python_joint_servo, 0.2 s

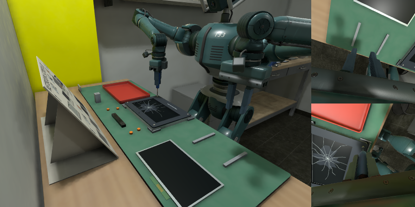R joints 118 34 -116 125 -76 70 -39, 340 -110 108, 0 0 -100, -84 -54 0, 17. L joints 131 74 -121 108 -77 95 -139, 397 379 181, 0 0 -100, 15 -99 0, 30. Torso joints 384. Base. Camera 834 639 392, -49 -77 -41, -84 53 2
right.servo_j([2.053, 0.598, -2.020, 2.189, -1.327, 1.224, -0.685])
right.gripper.move(0.017)
left.servo_j([2.280, 1.285, -2.107, 1.892, -1.345, 1.657, -2.431])
left.gripper.move(0.030)
torso.move(0.384)
base.move(0.000, 0.000, 0.000)

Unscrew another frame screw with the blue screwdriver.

right.servo_j([2.010, 0.614, -1.998, 2.196, -1.368, 1.234, -1.133])
right.gripper.move(0.000)
left.servo_j([2.278, 1.282, -2.108, 1.889, -1.345, 1.655, -2.432])
